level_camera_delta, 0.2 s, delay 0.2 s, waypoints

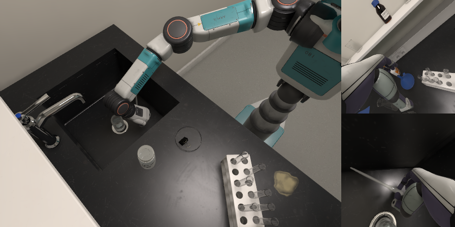R -129 851 432, -29 95 15, 96 28 7, 0, tips 17 36 104, 19 59 104, 6 33 74, -8 29 67, -17 31 59. L 285 396 1, 0 100 0, 70 0 71, 93, tips 15 10 122, 21 -103 119, 4 -105 123, -13 -106 119, -28 -102 98. Camera 898, 2 88 47, 100 -2 0

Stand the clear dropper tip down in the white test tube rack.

R498490498501500499500t500503499i500497498m500500501r500500498l501500501 L500501501
